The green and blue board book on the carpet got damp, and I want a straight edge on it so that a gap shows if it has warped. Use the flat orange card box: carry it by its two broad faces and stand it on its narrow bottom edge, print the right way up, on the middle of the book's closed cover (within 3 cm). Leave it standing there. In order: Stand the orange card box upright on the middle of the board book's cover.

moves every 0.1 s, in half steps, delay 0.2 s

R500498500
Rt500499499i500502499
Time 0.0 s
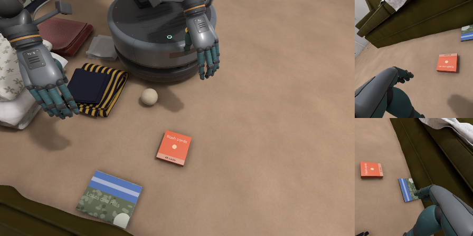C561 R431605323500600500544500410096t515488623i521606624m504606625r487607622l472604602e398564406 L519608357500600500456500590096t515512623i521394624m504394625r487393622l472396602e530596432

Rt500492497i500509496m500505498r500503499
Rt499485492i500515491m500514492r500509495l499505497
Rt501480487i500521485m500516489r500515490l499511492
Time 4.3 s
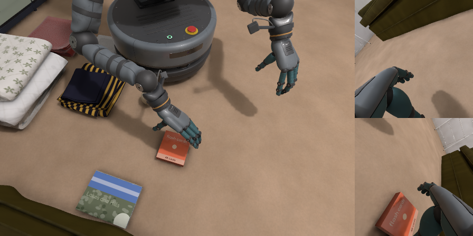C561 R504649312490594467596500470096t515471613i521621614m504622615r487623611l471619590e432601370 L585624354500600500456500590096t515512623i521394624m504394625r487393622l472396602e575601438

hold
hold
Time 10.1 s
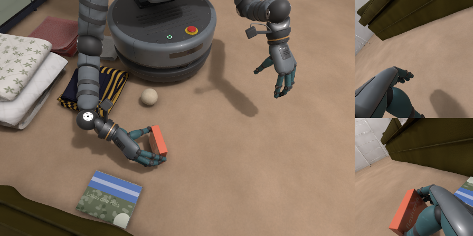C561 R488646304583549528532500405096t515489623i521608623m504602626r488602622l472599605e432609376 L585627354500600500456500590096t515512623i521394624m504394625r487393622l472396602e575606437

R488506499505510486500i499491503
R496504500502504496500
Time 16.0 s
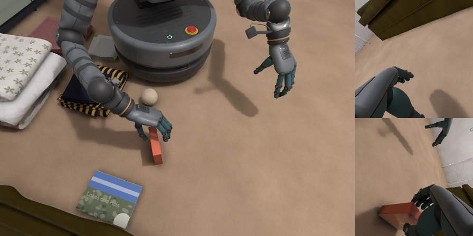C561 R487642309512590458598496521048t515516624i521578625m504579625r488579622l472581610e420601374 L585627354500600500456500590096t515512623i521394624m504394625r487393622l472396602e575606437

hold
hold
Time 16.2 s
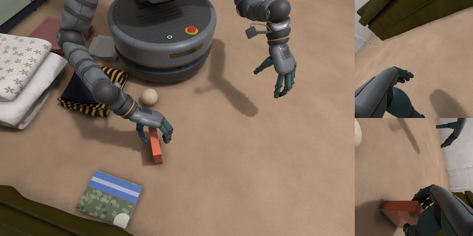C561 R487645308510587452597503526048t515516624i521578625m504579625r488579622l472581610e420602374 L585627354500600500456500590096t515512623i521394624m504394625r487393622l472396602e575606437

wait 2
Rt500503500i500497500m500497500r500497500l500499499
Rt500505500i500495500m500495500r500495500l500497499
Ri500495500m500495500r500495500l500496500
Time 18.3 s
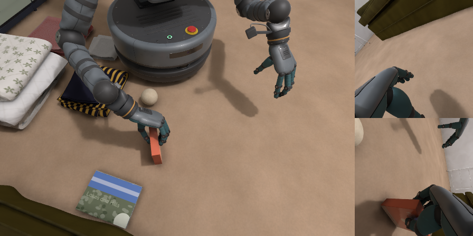C561 R487644307510586451597503525021t517528624i521564626m504563625r487560622l472560609e420601374 L585627354500600500456500590096t515512623i521394624m504394625r487393622l472396602e575606437

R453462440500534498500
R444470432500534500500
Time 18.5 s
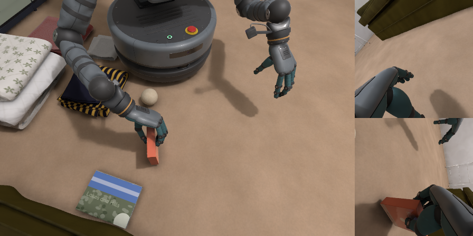C561 R484639304506586450598504519020t517527624i521564626m504562625r488560622l472560609e419600373 L585627354500600500456500590096t515512623i521394624m504394625r487393622l472396602e575606437

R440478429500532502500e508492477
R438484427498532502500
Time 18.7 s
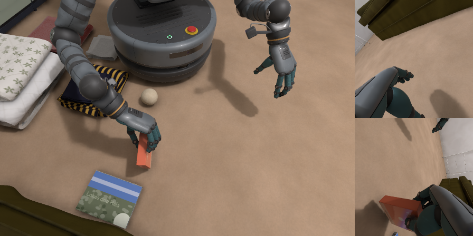C561 R479635298501587450600503506020t517527624i521563626m504562625r488560622l472559609e418599371 L585627354500600500456500590096t515512623i521394624m504394625r487393622l472396602e575606437

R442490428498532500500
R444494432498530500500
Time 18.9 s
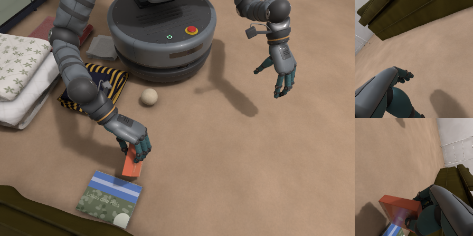C561 R472633290494587451600503493020t517527624i521563626m504562625r488560622l472559609e419598368 L585627354500600500456500590096t515512623i521394624m504394625r487393622l472396602e575606437

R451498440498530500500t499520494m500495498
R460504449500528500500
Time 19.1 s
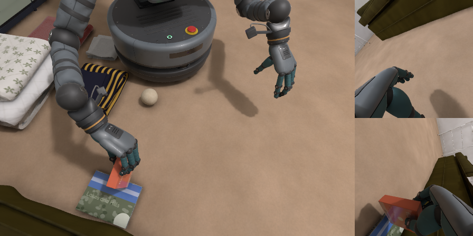C561 R465632282488587452598503481020t517527624i521563626m504562625r488560622l472559609e420597366 L585627354500600500456500590096t515512623i521394624m504394625r487393622l472396602e575606437

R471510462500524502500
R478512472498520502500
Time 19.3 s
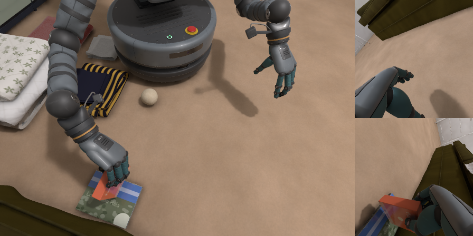C561 R459632275483587453595503470020t517527624i521563626m504562625r488560622l472559609e422596363 L585627354500600500456500590096t515512623i521394624m504394625r487393622l472396602e575606437

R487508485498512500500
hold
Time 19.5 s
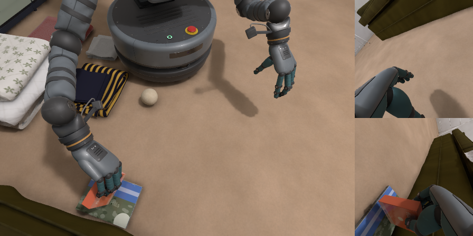C561 R455633270478587456592503461020t517527624i521563626m504562625r488560622l472559609e424595360 L585627354500600500456500590096t515512623i521394624m504394625r487393622l472396602e575606437

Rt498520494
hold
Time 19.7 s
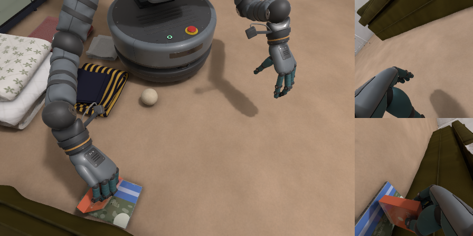C561 R454635268476587456590503456020t517527624i521563626m504562625r488560622l472559609e425595360 L585627354500600500456500590096t515512623i521394624m504394625r487393622l472396602e575606437

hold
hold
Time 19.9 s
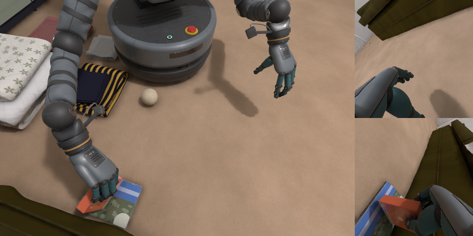C561 R454635268476587456590503456020t516527624i521563626m504562625r488560622l472559609e425595360 L585627354500600500456500590096t515512623i521394624m504394625r487393622l472396602e575606437

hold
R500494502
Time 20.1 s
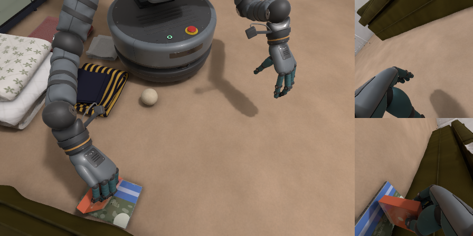C561 R454635268476587456590503456020t516527624i521563625m504562625r488560622l472559609e425596360 L585627354500600500456500590096t515512623i521394624m504394625r487393622l472396602e575606437

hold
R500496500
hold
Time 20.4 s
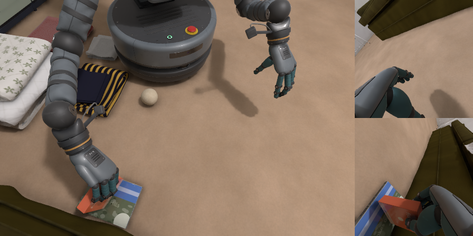C561 R454635268476587456590503456020t516527624i521563625m504562625r488560622l472559609e425595360 L585627354500600500456500590096t515512623i521394624m504394625r487393622l472396602e575606437

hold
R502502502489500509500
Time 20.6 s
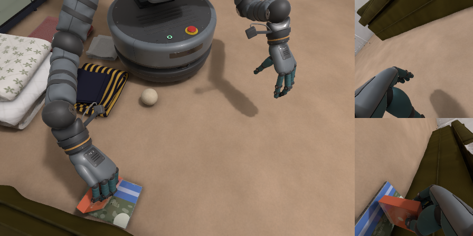C561 R454634268476587456590503456020t516527624i521563625m504562625r488560622l472559609e425595360 L585627354500600500456500590096t515512623i521394624m504394625r487393622l472396602e575606437

R504508502479500516500
R506518502481500516500
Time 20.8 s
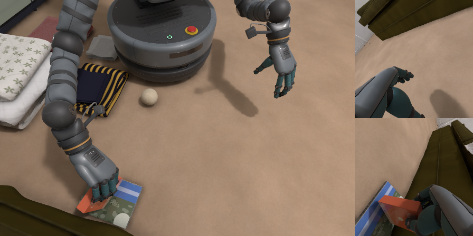C561 R454634268475586455590503456020t516527624i521563625m504562625r488560622l472559609e425595360 L585627354500600500456500590096t515512623i521394624m504394625r487393622l472396602e575606437

R504522500487500511500t497520494m501496499r500496498
R502520500493500507500
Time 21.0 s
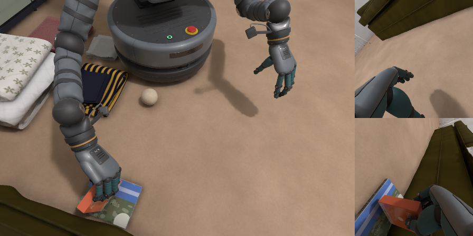C561 R454636268470580448590506456020t516527624i521563625m504562625r488560622l472559609e424597362 L585627354500600500456500590096t515512623i521394624m504394625r487393622l472396602e575606437

R500516502496500502500
R500508502
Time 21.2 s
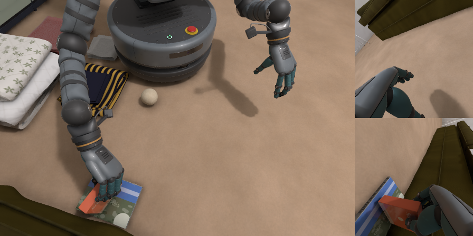C561 R454638268467577445589507456021t515527624i521563625m504562625r488560622l472559609e425599364 L585627354500600500456500590096t515512623i521394624m504394625r487393622l472396602e575606437

hold
hold
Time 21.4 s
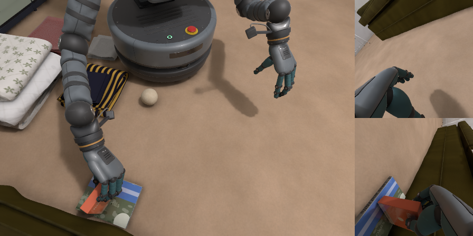C561 R454640268466576445589507455021t515527624i521563625m504562625r487560622l472559609e426600365 L585627354500600500456500590096t515512623i521394624m504394625r487393622l472396602e575606437

R500500500
R500504500
hold
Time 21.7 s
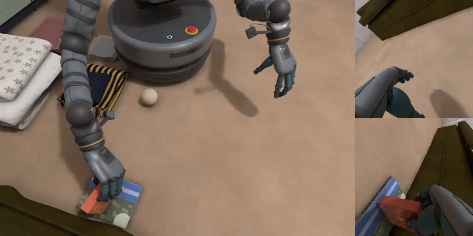C561 R454640268466576445589507456021t515527624i521563625m504562625r487560622l472559609e426600365 L585627354500600500456500590096t515512623i521394624m504394625r487393622l472396602e575606437

hold
R500502500t499515496i500492498m500497499r500497499
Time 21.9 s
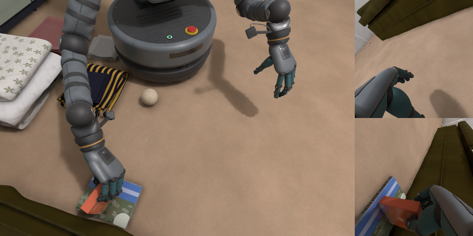C561 R454641268467576444589507456021t515527624i521563625m504562625r487560622l472559609e426600365 L585627354500600500456500590096t515512623i521394624m504394625r487393622l472396602e575606437

Rt500505499i500497499m500499500r500499500
Rt500499500i500501500m500501500r500501500l500501500
Rt500499500i500501500r500501500l500502500
Rt500499500i500502500m500502500r500502500l500503500
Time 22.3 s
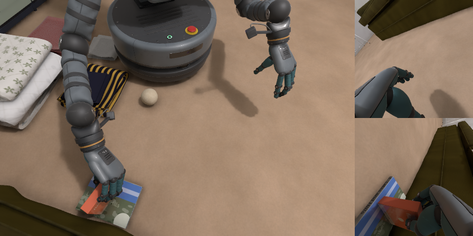C561 R454641268466576444589507455022t515526625i521563626m504562626r487561622l472559609e426600365 L585627354500600500456500590096t515512623i521394624m504394625r487393622l472396602e575606437

Rt500499500i500503500m500503500r500503500l500503500
Rt500496500i500506500m500507500r500507500l500507500
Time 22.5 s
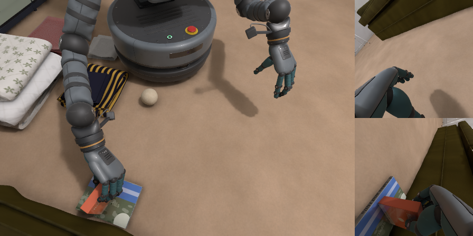C561 R454641268466576445589507455025t515524625i521564626m504563625r487562622l472561609e426600365 L585627354500600500456500590096t515512623i521394624m504394625r487393622l472396602e575606437

Rt500491500i500511500m500512500r500512500l500512501
Rt500491500i500511500m500512500l500513501
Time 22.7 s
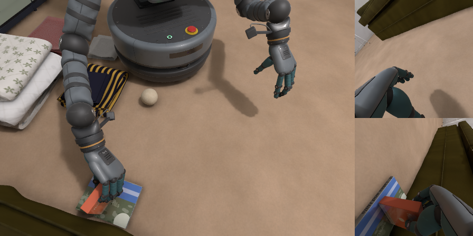C561 R454641268466576445589507456027t515524625i521566626m504565625r487564622l472563609e426600365 L585627354500600500456500590096t515512623i521394624m504394625r487393622l472396602e575606437

Rt500495500r500510500l501512500
hold
